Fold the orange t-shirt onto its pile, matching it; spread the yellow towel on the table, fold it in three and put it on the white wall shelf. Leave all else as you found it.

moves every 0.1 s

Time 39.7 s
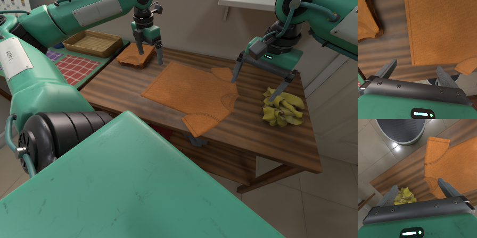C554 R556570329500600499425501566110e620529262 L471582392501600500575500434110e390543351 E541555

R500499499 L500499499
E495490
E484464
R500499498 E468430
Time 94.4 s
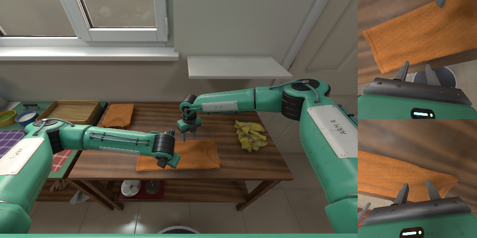C545 R513648363503599490590502543049e589558329 L487648330498597523591512461046e398586320 E500545

R478503511496516500500 L522501502497484495500
R482504506496515500500 L518502501497485495500
R486506502498513500500 L514505501498488496500
R489509499499510499503 L511508501499490498500
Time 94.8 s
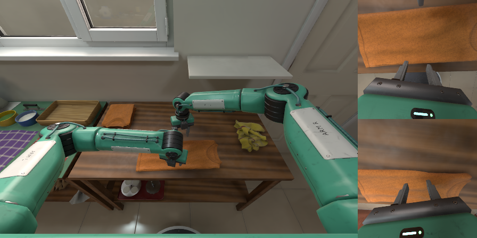C545 R505650367500599484597503522049e580562331 L495650331500598519598504481050e404591320 E500545

R491512497500507499500 L510511501499492498500
R491514497500507499500 L510513501500492499500
R492514497500507499500 L509515500500492499500
R493514497499507498500 L508514500500492499503e508508499
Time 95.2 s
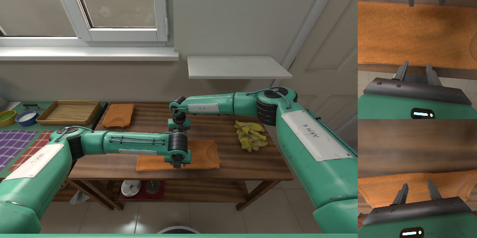C545 R501656366500599483599502512052e575566331 L499655332499598518600502493050e408596319 E500545

R495511497499507498500 L505511500500492498500
R496506498500507499500 L504507500500493498500
R499503498 L502504499
L501500500500498500500
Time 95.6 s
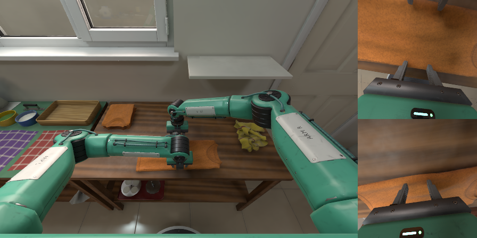C545 R500659366501598482600500503052e573568331 L501659332500598518600500502053e410599319 E500545

L500499499
hold
hold
hold
R500501499 L500502499
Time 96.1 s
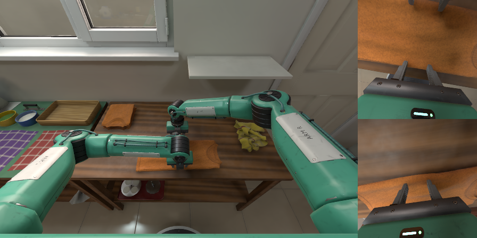C545 R500659366500598483600500503052e573568331 L501659332499598517600500503053e410599319 E500545

R500505499 L500504499
R500509499 L500507499
R500510499 L500509499
R500509499 L500508499
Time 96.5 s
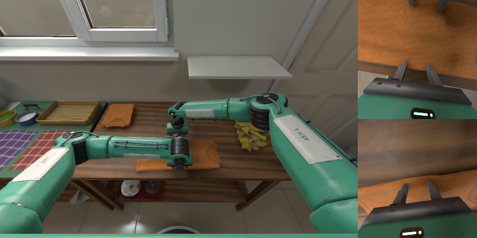C545 R500663366500598482600500503052e572570331 L501663332499598517600500503053e410600318 E500545

R500507499 L500506499500500500497
hold
hold
hold
hold
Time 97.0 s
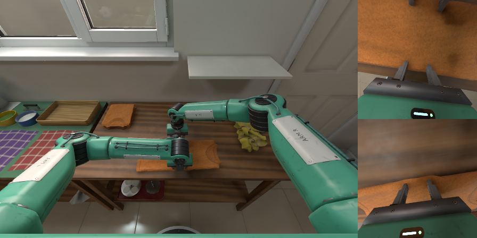C545 R500664366501598483600500503051e572571331 L501664333499598517600500503050e410601318 E500545

R501501499
hold
L500501499500500500503
hold
R500501499500501500494 L500501499500500500497
hold
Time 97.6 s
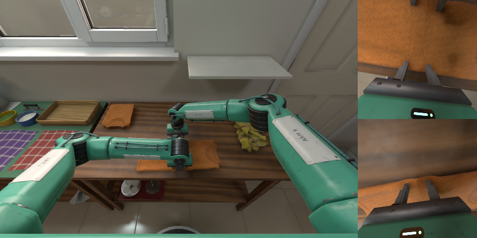C545 R500664366500598483600500502046e572571331 L501664332500598518600500503047e410601318 E500545

R500501499500500500500 L500501500
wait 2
R501501499500500500495 L500501499500500500493
hold
R500501498500500500495 L500501499500500500496
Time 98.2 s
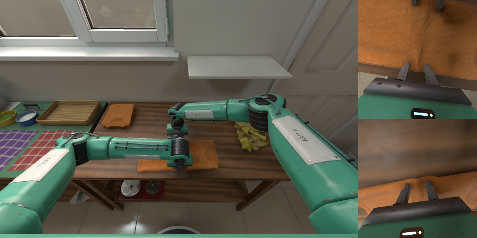C545 R500664366501598483600500503041e572571331 L501664333500598517600500503041e410601318 E500545

hold
hold
R500501499500500500495 L500501500500500500494
hold
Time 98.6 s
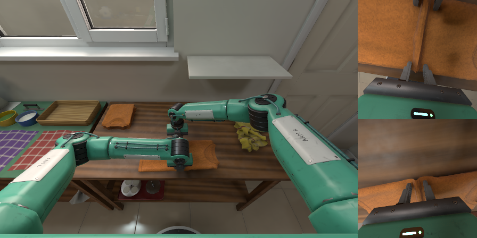C545 R500664366501599483600500503032e572571331 L501664333500598517600500503031e410601318 E500545

R501502499500500500495 L500501500500500500496
hold
R501501499500500500494 L500501499500500500494
hold
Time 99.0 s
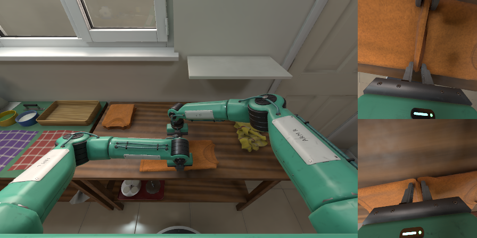C545 R500665366501599483600500503022e572571331 L501664333500598517600500503022e410601318 E500545

R500502498500500500495 L500501499500500500495
hold
hold
R501502499499500500491 L499502500500500500491
